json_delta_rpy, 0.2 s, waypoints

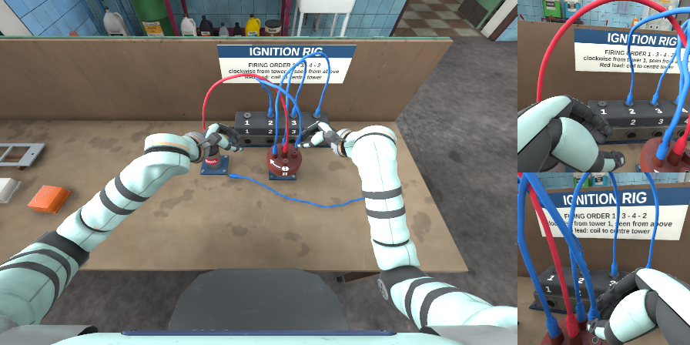R 501 -117 150, 12 71 -69, 98 -18 0, 7, tips 12 28 104, 18 49 106, 4 48 104. L 472 55 177, 17 -72 -67, -97 -25 1, 22, tips 13 -22 105, 18 -57 106, 3 -57 106. Base. Head 0 52. Camera 116 0 587, 54 0 -84, 0 -100 0

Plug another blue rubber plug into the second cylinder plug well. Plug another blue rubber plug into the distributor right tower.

{"right": {"position": {"x": 0.1, "y": 4.1, "z": -1.3}, "grip": 0.00, "thumb": {"thumb_x": 1.0, "thumb_y": 13.0, "thumb_z": -3.9}, "index": {"index_x": -1.0, "index_y": -8.9, "index_z": -3.0}, "middle": {"middle_x": 0.4, "middle_y": -6.1, "middle_z": -3.0}}, "left": {"position": {"x": -44.0, "y": 38.0, "z": 18.0}, "rotation": {"roll": -1.7, "pitch": -1.1, "yaw": -6.2}, "thumb": {"thumb_x": 0.0, "thumb_y": 0.8, "thumb_z": 0.0}, "middle": {"middle_x": -0.9, "middle_y": 0.1, "middle_z": 0.0}}, "base": {"forward": 0.1, "left": -0.4, "turn_left": 0.0}, "head": {"pan": -0.1, "tilt": -0.1}}
